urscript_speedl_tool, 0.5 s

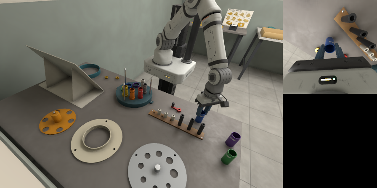R 340 514 492, -1 100 0, -96 -1 -28, 34. Base. Camera 578, 3 63 77, 100 -5 0

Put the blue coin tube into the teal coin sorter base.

speedl(in_tool([-0.010, 0.021, -0.055, 0.00, 0.00, 0.00]), a=5)
rq_move(255)
set_base([0.000, 0.000, 0.000])
